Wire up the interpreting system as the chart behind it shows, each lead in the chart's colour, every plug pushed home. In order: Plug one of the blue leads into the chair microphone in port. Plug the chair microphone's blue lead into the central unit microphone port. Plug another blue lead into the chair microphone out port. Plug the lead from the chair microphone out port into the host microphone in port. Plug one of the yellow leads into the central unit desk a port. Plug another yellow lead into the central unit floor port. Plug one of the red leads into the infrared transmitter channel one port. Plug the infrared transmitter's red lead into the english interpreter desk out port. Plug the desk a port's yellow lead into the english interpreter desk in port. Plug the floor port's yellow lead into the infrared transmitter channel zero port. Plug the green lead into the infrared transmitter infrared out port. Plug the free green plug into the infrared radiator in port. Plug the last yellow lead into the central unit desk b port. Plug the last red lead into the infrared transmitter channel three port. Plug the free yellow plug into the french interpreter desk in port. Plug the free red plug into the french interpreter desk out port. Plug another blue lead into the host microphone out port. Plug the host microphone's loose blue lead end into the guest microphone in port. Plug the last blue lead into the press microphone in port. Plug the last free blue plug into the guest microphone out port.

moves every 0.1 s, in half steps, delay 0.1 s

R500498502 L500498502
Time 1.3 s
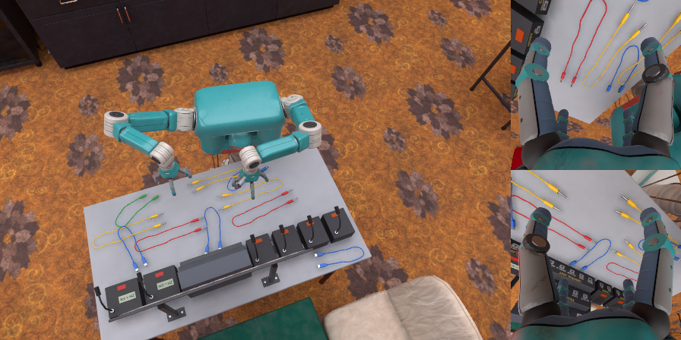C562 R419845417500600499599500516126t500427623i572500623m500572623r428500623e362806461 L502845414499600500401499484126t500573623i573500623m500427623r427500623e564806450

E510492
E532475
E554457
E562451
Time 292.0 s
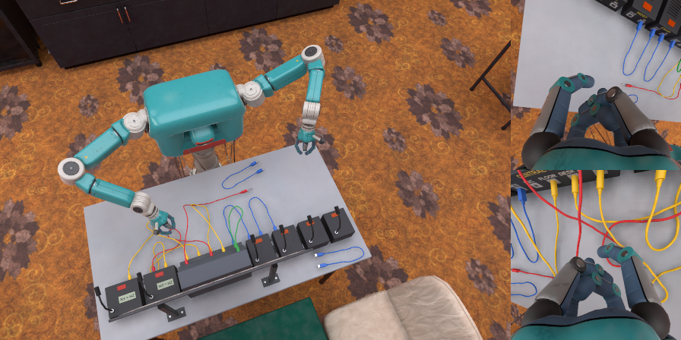C562 R416888376545586477423551539000t500518595i512500623m500484567r488500623e326813408 L562845452496591458491458410000t500482595i512500623m500516567r488500623e572796546

R599496575500456500500e566508457
R599496575502456501500e577504457
R601494576502458501500e589508459
R601494576500458500500e595512464
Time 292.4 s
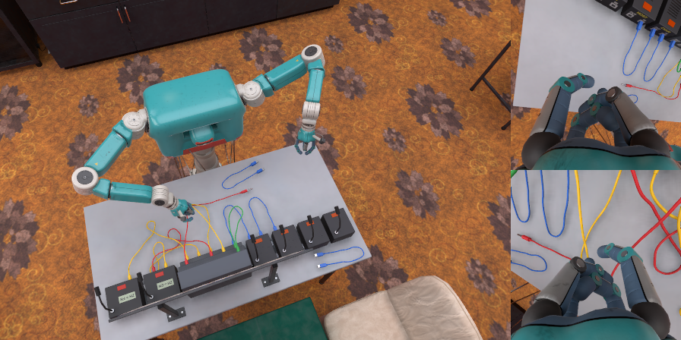C562 R438887392550586493414550512000t500518595i512500623m500484567r488500623e341816399 L563845452496591458491458410000t500482595i512500623m500516567r488500623e572796546

R598496577500458500500e595510470
R599494575500458500500
R598498577500458500500
R599508575500462500500
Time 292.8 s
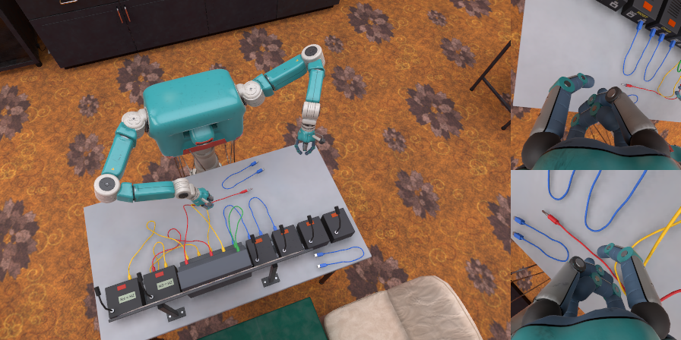C562 R460887409549587509415550484000t500518596i512500623m500484567r488500623e363818392 L562845452496591458491458410000t500482595i512500623m500516567r488500623e572795546

R594524571500470500500
R578544561501482498500e599536509
R559560548501492498500e574544513
R539556533
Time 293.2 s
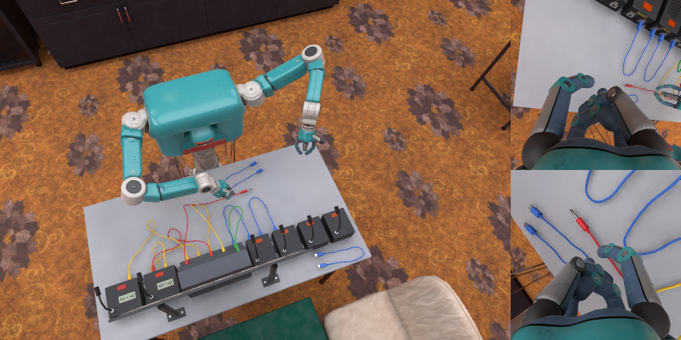C562 R479895423546587519419550468000t500518595i512500623m500484567r488500623e386824392 L563846452496591458491458410000t500482596i512500623m500516566r488500623e572796546

R525540519
R511524510
hold
hold
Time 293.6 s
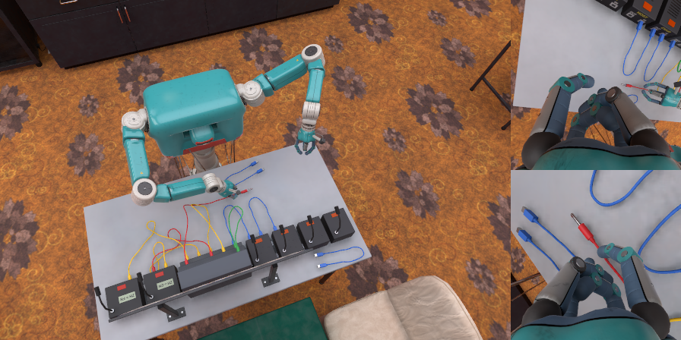C562 R483903427547586519420550468000t500518596i512500623m500484567r488500623e394832395 L563845452496591458491458410000t500482595i512500623m500516567r488500623e572795546

hold
hold
R510512508500498500500
R522528516
